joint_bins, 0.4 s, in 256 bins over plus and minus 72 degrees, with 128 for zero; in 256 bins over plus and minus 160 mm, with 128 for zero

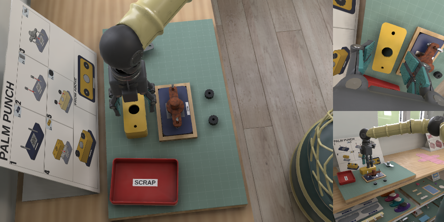R joints 113 11 62 68 -60 -79 -48, 890 48 100, 0 0 -100, -99 -11 0, 70. Torso joints 457. Camera 791 510 964, 2 -45 -89, -100 1 -3

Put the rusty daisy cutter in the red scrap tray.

137 136 129 150 129 130 140 113 128
